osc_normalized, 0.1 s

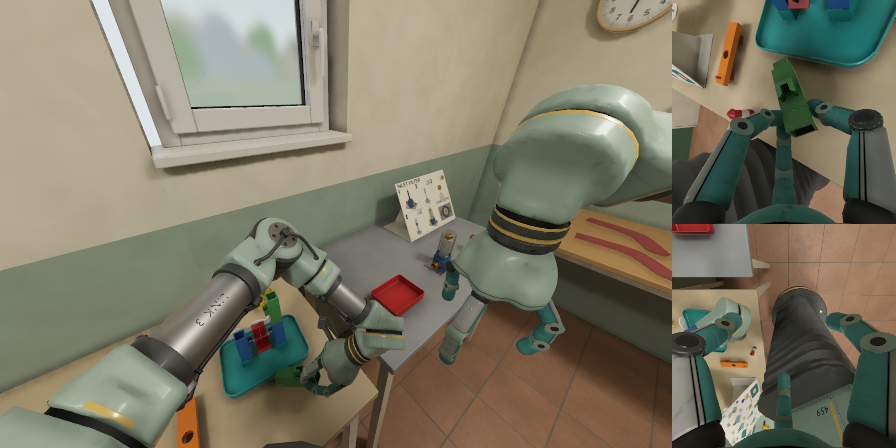R 345 -128 409, 2 1 -100, -95 -31 -2, 104, tips 0 -60 147, 52 30 146, -52 30 147. L 371 135 98, -18 66 -73, 98 3 -21, 17, tips 0 38 146, 6 -3 146, -5 -3 146. Base. Head 12 30. Camera 115 17 686, 85 17 -50, 20 -98 0

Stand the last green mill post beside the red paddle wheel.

[0.000, 0.002, 0.000, 0.000, 0.000, 0.000, -0.46, 0.000, 0.000, 0.000, 0.000, 0.000, 0.000, 0.000, 0.000, 0.000, 0.019, 0.058, 0.092, -0.061, 0.155, -0.141, 0.67, 0.000, 0.000, 0.000, 0.000, 0.000, 0.000, 0.000, 0.000, 0.000, 0.000, 0.000, 0.000, 0.000, 0.000]
